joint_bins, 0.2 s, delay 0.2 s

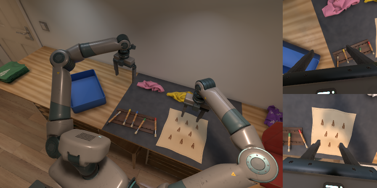R joints 132 40 -113 97 -60 92 -137, 581 -248 1086, 3 0 -100, 14 -99 0, 76. L joints 132 33 -113 82 123 -97 44, 619 241 1128, 0 0 -100, 0 -100 0, 128. Torso joints 572. Base. Camera -1 -242 1820, 59 33 -74, 52 -85 3

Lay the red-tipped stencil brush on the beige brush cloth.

125 119 131 143 126 115 135 100 128 128 128 127 128 128 128 255 127 128 128 128
